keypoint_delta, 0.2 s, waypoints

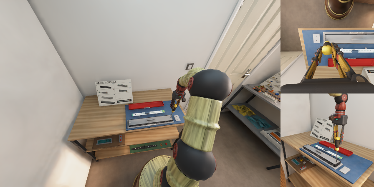R 319 679 568, 0 100 -1, -98 0 -18, 30. Camera 901, 0 67 74, 100 0 0

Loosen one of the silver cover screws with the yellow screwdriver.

R498503499467500503535500495
